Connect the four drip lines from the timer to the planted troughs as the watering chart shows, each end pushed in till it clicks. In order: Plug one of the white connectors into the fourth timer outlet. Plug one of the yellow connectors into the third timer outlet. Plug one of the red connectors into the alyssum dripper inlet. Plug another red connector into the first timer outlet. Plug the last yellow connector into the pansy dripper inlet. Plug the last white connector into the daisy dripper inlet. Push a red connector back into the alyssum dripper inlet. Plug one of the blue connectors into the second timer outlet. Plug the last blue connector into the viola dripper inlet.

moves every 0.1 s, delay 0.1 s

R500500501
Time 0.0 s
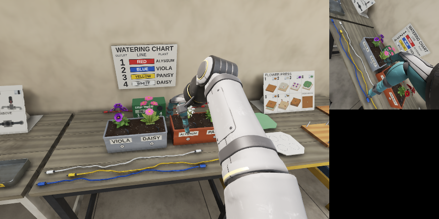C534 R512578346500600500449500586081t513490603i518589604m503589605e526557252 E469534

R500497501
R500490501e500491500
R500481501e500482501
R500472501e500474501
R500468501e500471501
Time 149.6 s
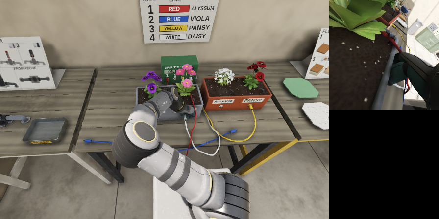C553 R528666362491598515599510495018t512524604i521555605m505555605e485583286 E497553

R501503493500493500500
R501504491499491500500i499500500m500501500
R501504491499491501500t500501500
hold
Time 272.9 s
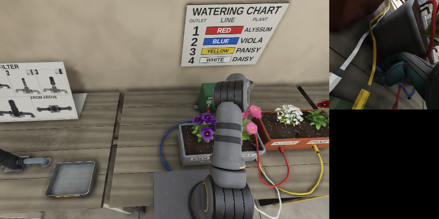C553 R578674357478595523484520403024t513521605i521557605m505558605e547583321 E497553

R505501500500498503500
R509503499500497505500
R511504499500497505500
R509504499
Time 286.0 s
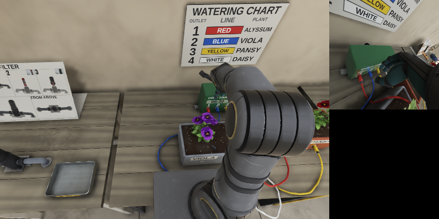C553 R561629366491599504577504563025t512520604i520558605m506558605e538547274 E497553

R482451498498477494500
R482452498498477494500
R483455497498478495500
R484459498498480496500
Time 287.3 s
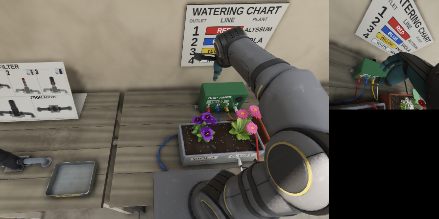C553 R551601365501600499542500591025t512520604i520558605m506558605e546546262 E497553

hold
R501501502
hold
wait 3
B497500500
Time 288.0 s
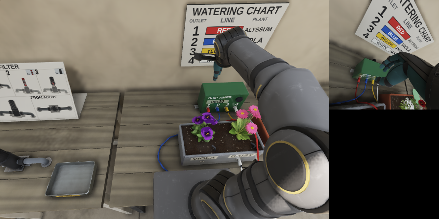C553 R551602365501600499542500591025t512520604i520558605m506558605e545546263 E497553

B489500500
B477500500
B464500499
B453500499
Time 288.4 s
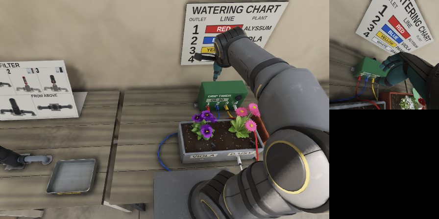C553 R551602365501600499542501591025t512520604i520558605m506558605e545546259 E497553

B445499499
B438499499
R501499499 B434499499
B433500499
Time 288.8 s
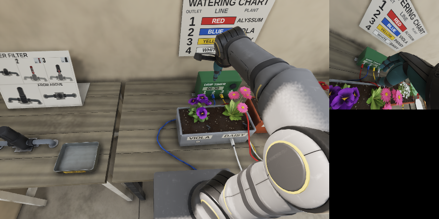C553 R551602365501600499542500591025t512520604i520558605m506558605e545546259 E497553

B435500499
B439500499
B445499500
B453500500
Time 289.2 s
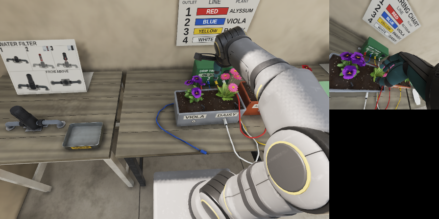C553 R551601365501600499542500591025t512520604i520558605m506558605e546546260 E497553

B463500499
B476500499
B489500500
hold
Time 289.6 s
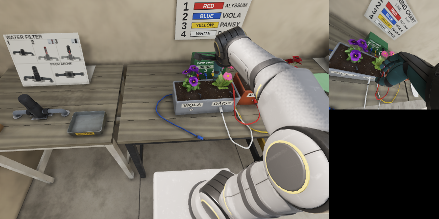C553 R551601365501600499542500591025t512520604i520558605m506558605e545546264 E497553

hold
hold
hold
hold
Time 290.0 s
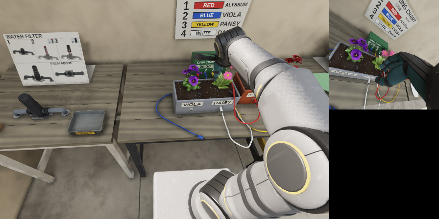C553 R551601365501600499542500591025t512520604i520558605m506558605e545546262 E497553

hold
R500494487502501498500
R500487473503501496500
R499478455505502494500
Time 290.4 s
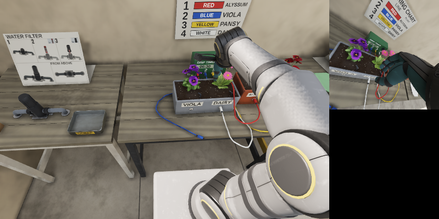C553 R551599360504600501542497590025t512520604i520558605m506558605e548546259 E497553

R499473445507503493500
R499472442507503492500
R500474445507503492500
R500478454505503493500
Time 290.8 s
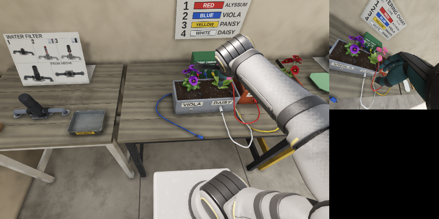C553 R551592345511599508544488589025t512520604i520558605m506558605e555552241 E497553

R500483464504502495500
R500489477
hold
hold
